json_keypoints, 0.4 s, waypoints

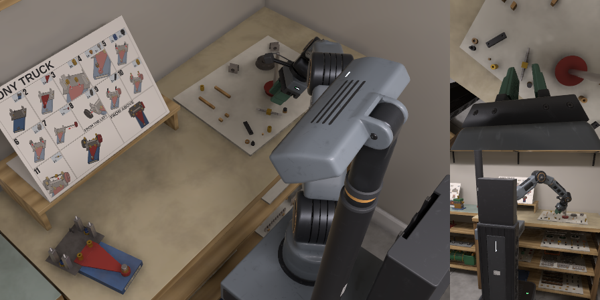R 449 -367 81, 39 38 -84, 70 -71 0, 27. Base. Camera -205 616 1186, 43 -49 -76, -75 -66 0
{"arm": {"points": [401.7, -413.0, 181.0, 432.0, -350.4, 80.4, 465.1, -383.8, 80.6]}, "base": [0.0, 0.0, 0.000]}

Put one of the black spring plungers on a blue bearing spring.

{"arm": {"points": [388.0, -426.1, 146.4, 418.3, -363.6, 45.8, 451.4, -396.9, 46.0]}}
